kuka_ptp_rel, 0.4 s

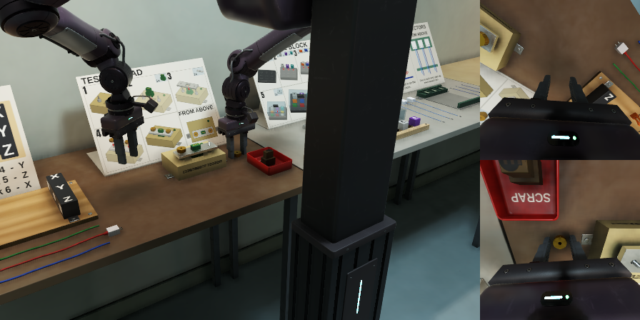R joints 44 15 -80 43 -53 -25 -81, 482 -144 15, 0 0 -100, -9 100 0, 38. L joints 53 42 -86 82 -63 -23 -24, 443 217 117, 0 -1 -100, -55 84 -1, 38. Torso joints 944. Base. Camera -576 530 602, 75 -49 -44, -55 -84 -1

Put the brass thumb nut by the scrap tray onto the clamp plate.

R: GRIP(14.7)
